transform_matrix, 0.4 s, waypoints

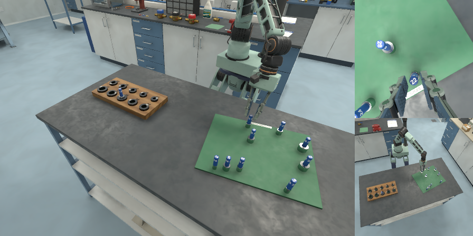R 474 314 87, 21 1 -98, 7 -100 0, 27. Base. Camera 1169 498 617, -57 -50 -65, -66 75 -1
matrix: 0.975 0.069 0.210 0.474 0.068 -0.998 0.013 0.314 0.210 0.002 -0.978 0.087; gripper: 0.027
base: 0.000 0.000 0.000

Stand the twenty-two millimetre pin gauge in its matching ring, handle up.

matrix: 0.975 0.069 0.211 0.475 0.068 -0.998 0.013 0.313 0.212 0.001 -0.977 0.075
